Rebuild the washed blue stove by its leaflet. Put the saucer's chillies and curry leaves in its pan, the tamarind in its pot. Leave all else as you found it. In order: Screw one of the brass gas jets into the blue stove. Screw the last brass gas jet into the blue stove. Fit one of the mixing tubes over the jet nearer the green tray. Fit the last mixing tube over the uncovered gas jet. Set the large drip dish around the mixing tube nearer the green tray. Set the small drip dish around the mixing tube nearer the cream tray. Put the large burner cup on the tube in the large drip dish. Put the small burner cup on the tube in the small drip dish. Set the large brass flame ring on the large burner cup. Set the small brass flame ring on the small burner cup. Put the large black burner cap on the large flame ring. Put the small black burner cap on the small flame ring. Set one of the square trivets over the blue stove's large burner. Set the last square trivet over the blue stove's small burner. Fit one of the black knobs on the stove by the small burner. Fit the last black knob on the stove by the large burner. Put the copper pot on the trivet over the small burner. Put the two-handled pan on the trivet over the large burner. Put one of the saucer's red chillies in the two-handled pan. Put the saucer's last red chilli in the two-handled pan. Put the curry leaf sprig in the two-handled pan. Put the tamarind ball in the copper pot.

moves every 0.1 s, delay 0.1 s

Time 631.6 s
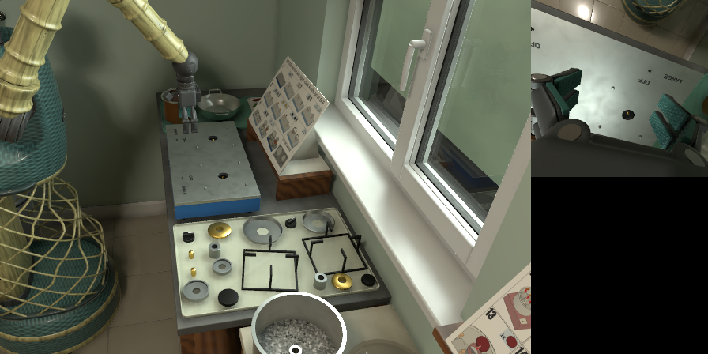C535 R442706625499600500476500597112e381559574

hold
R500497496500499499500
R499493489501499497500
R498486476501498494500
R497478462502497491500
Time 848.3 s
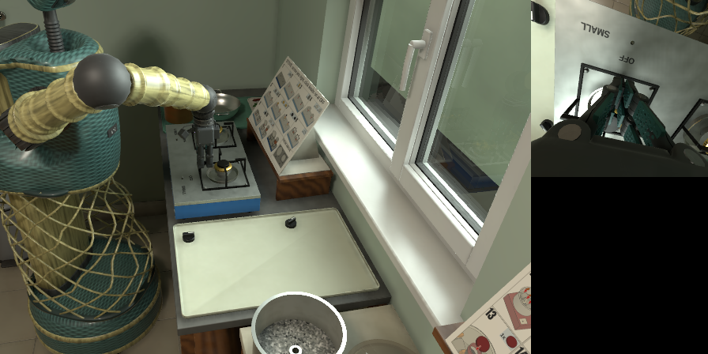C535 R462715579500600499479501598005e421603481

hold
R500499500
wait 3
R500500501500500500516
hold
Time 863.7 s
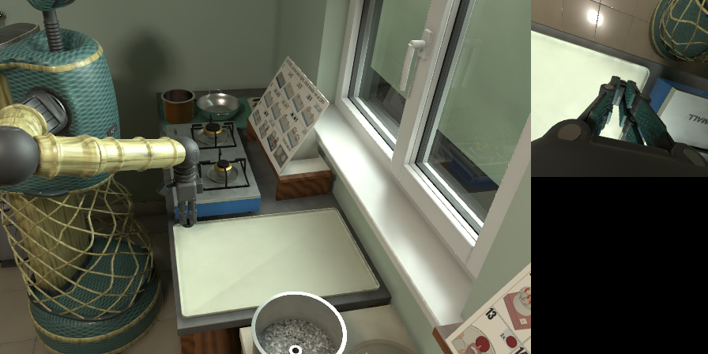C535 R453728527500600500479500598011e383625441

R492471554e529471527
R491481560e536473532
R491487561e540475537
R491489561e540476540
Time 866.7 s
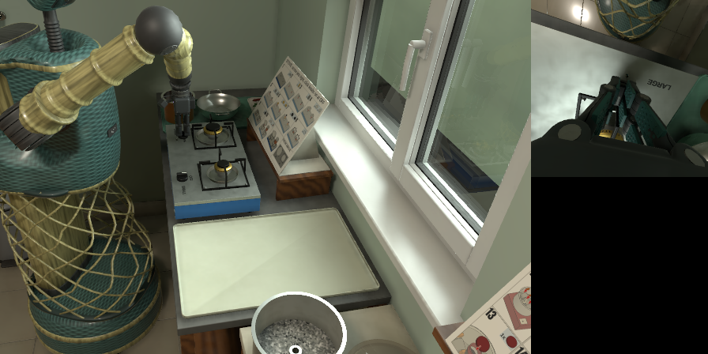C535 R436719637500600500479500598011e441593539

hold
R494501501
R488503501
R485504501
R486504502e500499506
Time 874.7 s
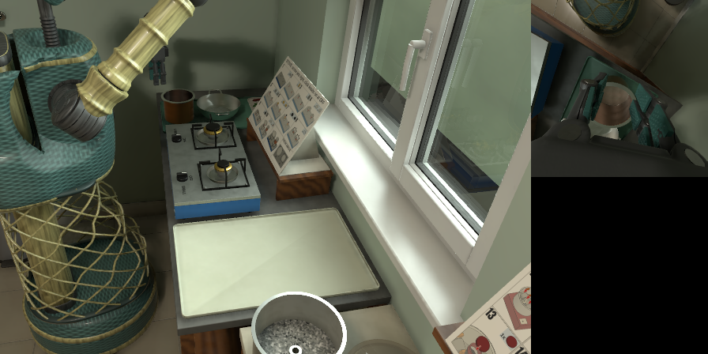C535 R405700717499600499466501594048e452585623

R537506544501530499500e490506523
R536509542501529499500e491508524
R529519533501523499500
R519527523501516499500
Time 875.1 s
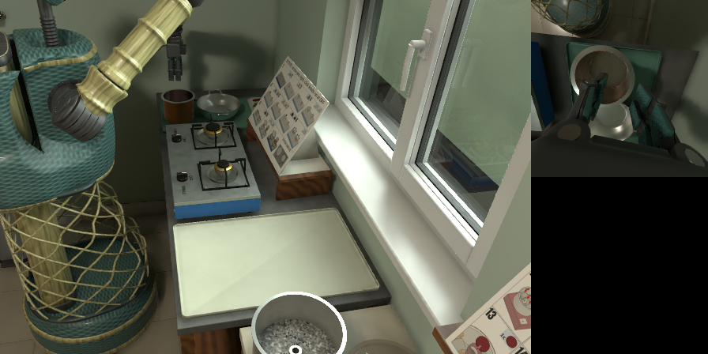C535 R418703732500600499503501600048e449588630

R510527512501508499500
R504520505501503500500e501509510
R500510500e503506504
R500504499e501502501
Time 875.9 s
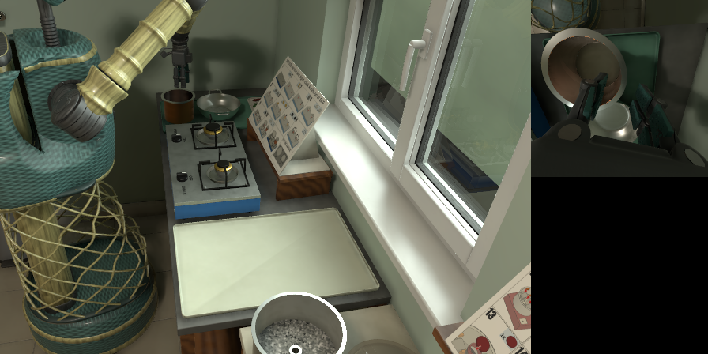C535 R422713737500600500514500599048e448593638

R499505501
R499511502
R500516502
R500519501
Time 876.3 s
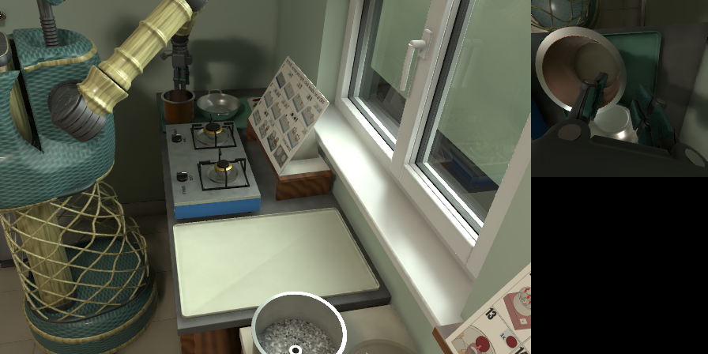C535 R422717738500600500514500599043e448595640

R499520500e503510507
R499520500
R500517500
R500513500
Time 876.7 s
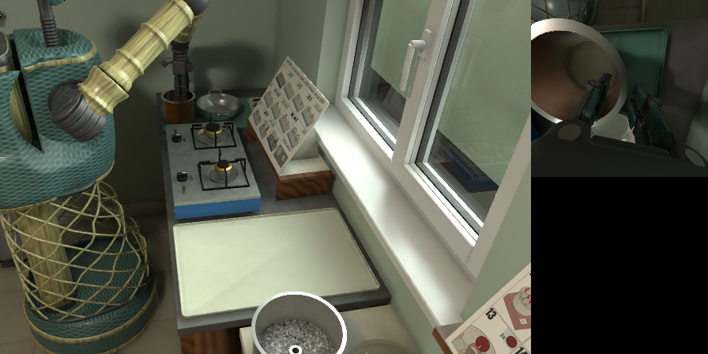C535 R422725738500600500514500599038e449598643

R500507500
hold
hold
R499499500500500500462
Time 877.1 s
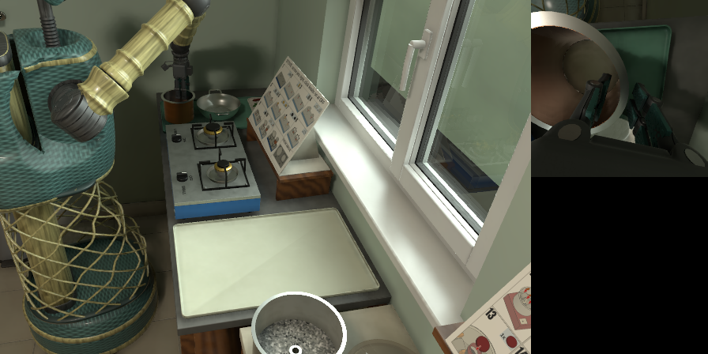C535 R422728738500600500514500599038e449600644

hold
R500500500
hold
hold
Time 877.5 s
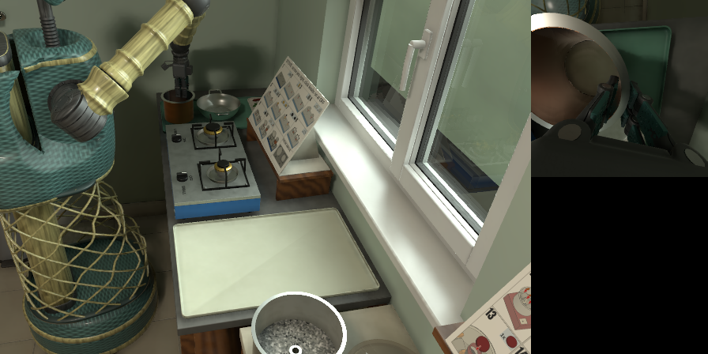C535 R422727737500600498514502599015e449600644

R500502501502500500500
hold
hold
R500494501
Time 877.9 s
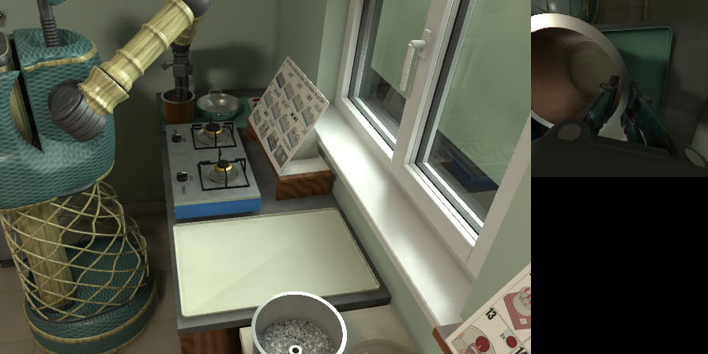C535 R422727737500600498514502599015e449600645

R500484500
R499466493e501481480
R498452483499501500500e501475472
R497453469499502500500e501470463
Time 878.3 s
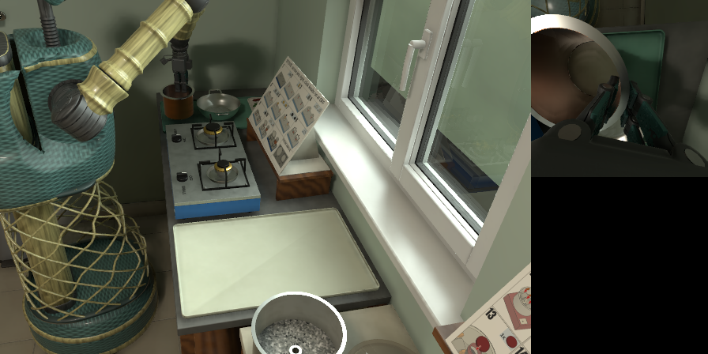C535 R422718736500600501514499599015e449595640

R495458457499503501500e501468456
R494464449498503501500e500469452
R495466447498503501500e499471450
R497468446498504500500e500474447
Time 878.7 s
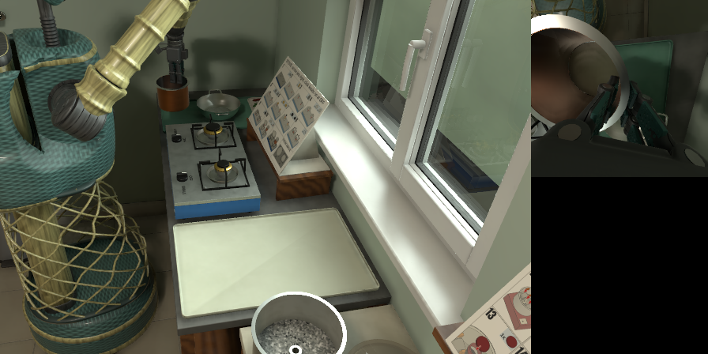C535 R420701717500600501518500598015e449582622

R501471445498504500500e501478445
R508474443498504501500e503483441
R514476442498504501500e504487438
R520480443498504501500e506492437
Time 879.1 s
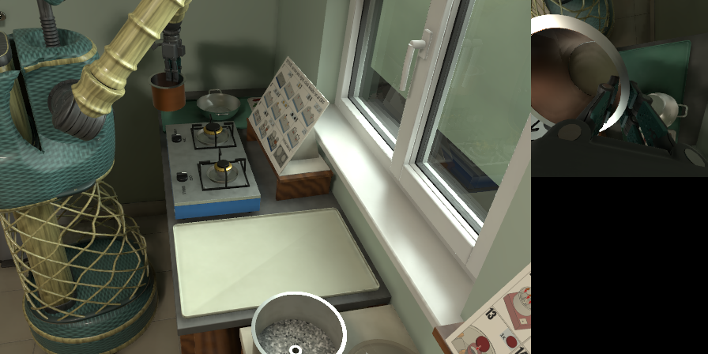C535 R422688691499600500524500597015e449570590

R524484444498504500500e506497437
R528487445497504500500e506502437
R532489445497504501500e505506437
R535492447498504501500e505509437
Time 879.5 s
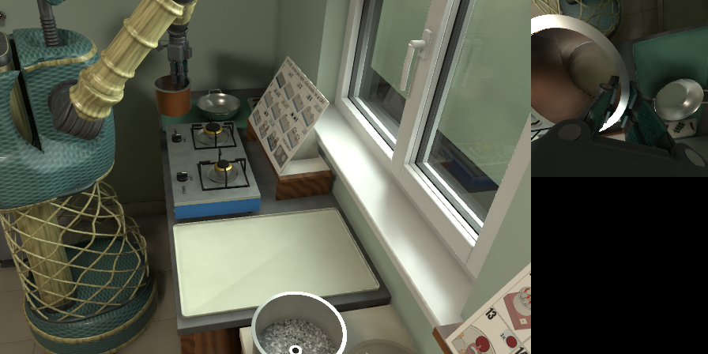C535 R432683670499600499529501596015e451570569

R536493449498504500500e504512439
R537494449498504500500e502515440
R538494449498504500500e500517441
R537495449498504500500e498520443
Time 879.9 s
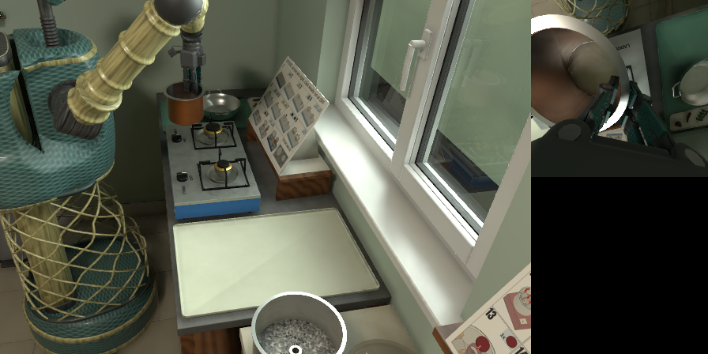C535 R449680646498600499535502594015e453577535

R537495449498505500500e496522444
R538494449498505500500e494524445
R538494449498504500500e492525449
R537495449497504500500e491527452
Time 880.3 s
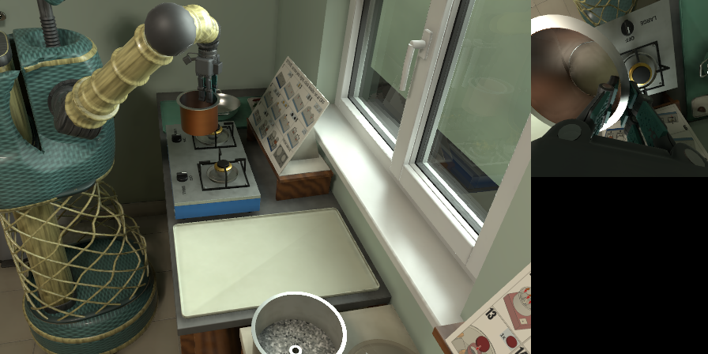C535 R464678624498600498540503592015e451588510

R537495450497504500500e491528455
R537496450498504500500e490529457
R535500452498504500500e493531462
R527510462498504500500e503539469
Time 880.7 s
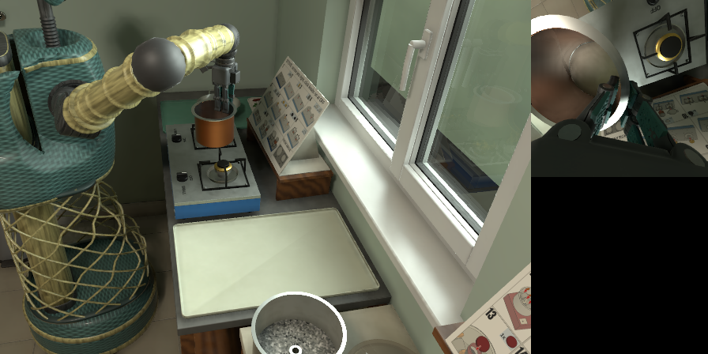C535 R479677603498600497545503589014e447602491

R519520475e512544477
R510523487e514538487
R504519495e510522495
R500510499
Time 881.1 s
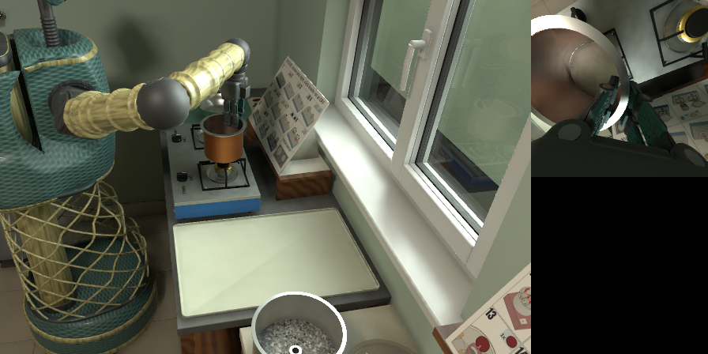C535 R485686596498600497547504588014e451617484

hold
hold
hold
R500499500499500501500
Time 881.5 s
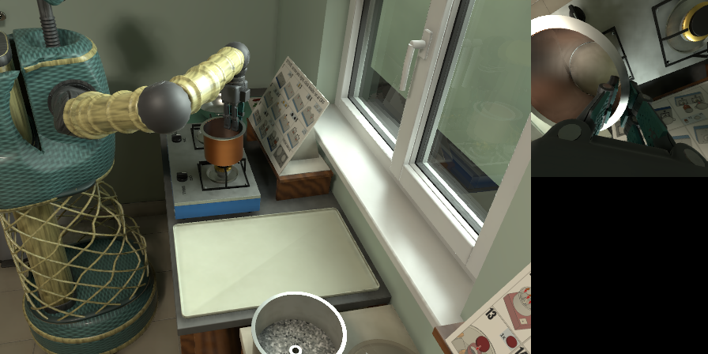C535 R485687596498600496547504588014e452618484

R500500500
R499502500498500501500
R499503500
R499503500499500501500
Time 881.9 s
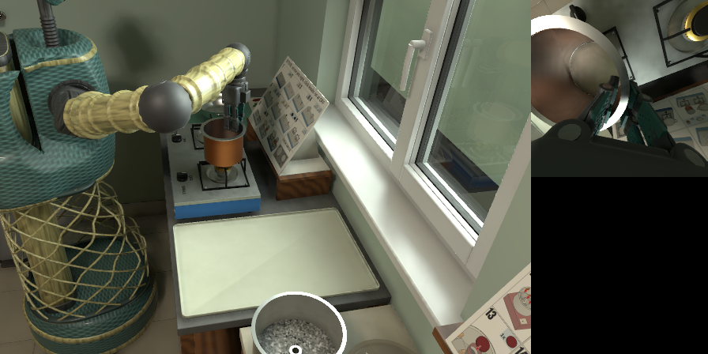C535 R485688596497600495547506588014e452617484

R499503499
R499503499499500501500
R499504500
R499504501
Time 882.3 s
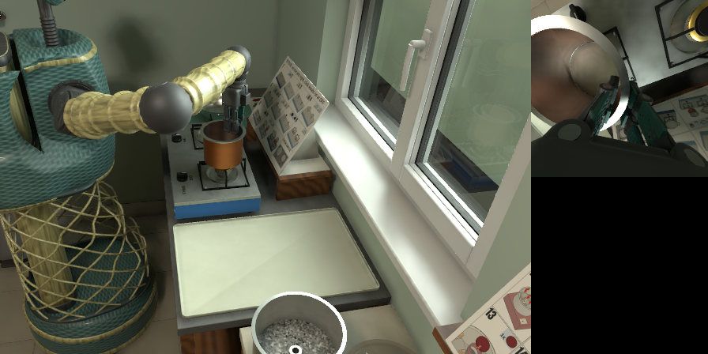C535 R485691595496600495547506588014e452618484

R499503501
R500504500
R500505500
R500499500
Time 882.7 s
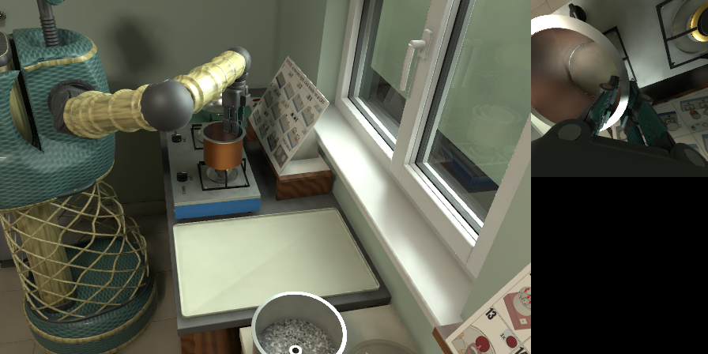C535 R484691596496600494546507588014e453617485

hold
hold
hold
hold
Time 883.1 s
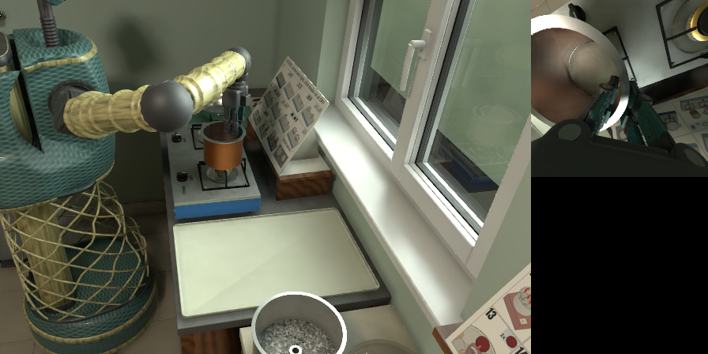C535 R484691596496600494547507588015e453617485

hold
R499500500501500500521
hold
hold
hold
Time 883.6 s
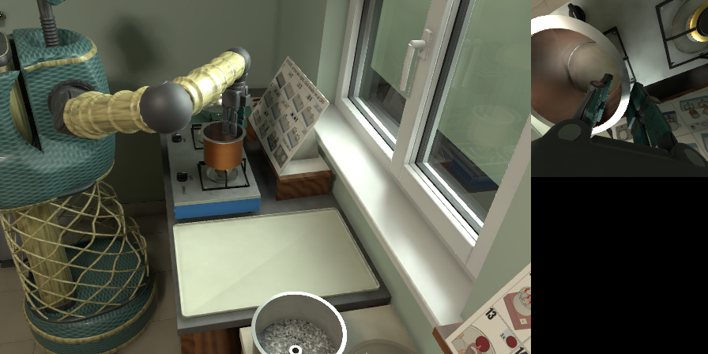C535 R484691595496600495547506588036e452618484

hold
hold
hold
R500492501
R500481501
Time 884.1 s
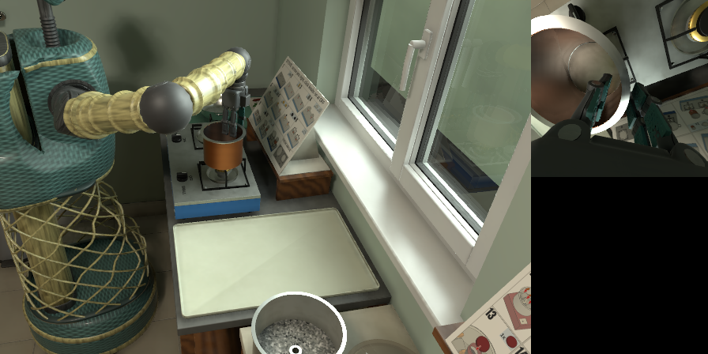C535 R484691595496600495547506588036e452618484

R499466502
R499457506500501501512e495484506
R500463518499502501500e502476519
R501478533498503502500e510469533
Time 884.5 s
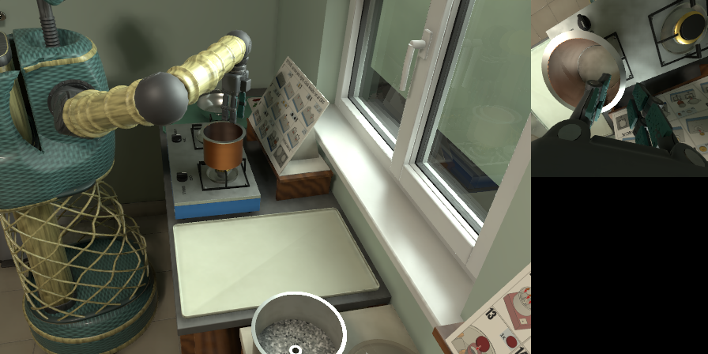C535 R484676597495600496547506588047e450613485

R502497548498504502500e518465549
R502511558498505502500e523468559
R502517561498506503500e525473565
R502518561499506503500e524480565
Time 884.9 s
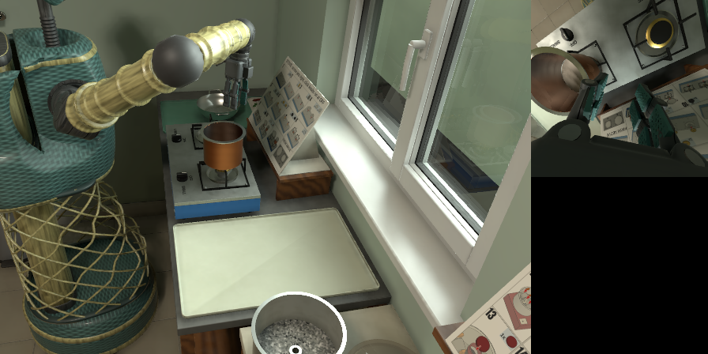C535 R485677621491599492554512584048e459597512

R502518561499506502500e523485565
R502519561499506502500e522490566
R502519561499506502500e520495566
R502519561499506502500e518499566
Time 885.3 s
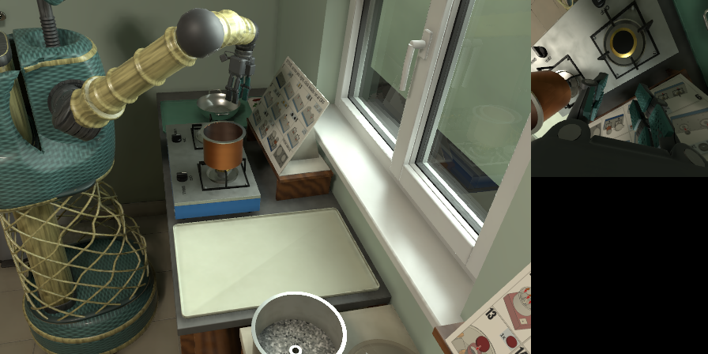C535 R486684643487599490559516579048e467592534

R502518560499506502500e515503565
R502518561499506502500e513507565
R502518560498506502500e511510564
R502519561498506502500e510513565
